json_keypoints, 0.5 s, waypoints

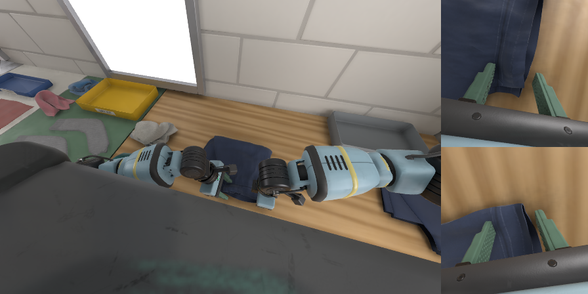R 342 -89 823, 8 -9 -99, -100 1 -8, 57. L 336 45 824, 7 -47 -88, -100 1 -9, 54. Base. Head 15 55. Camera 148 19 1368, 55 15 -82, 26 -97 0
{"right": {"points": [332.5, -78.0, 942.5, 380.6, -89.7, 826.6, 304.1, -88.7, 820.2]}, "left": {"points": [327.9, 101.3, 930.0, 299.4, 45.7, 821.0, 373.2, 44.9, 827.3]}, "base": [0.0, 0.0, 0.000], "head": [0.261, 0.961]}

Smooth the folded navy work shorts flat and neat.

{"right": {"points": [336.6, -78.0, 938.9, 377.5, -90.1, 823.0, 320.0, -89.3, 817.1]}, "left": {"points": [332.4, 99.6, 927.7, 314.2, 43.8, 819.1, 372.0, 43.2, 825.2]}, "base": [0.2, 0.0, 0.000], "head": [0.259, 0.961]}
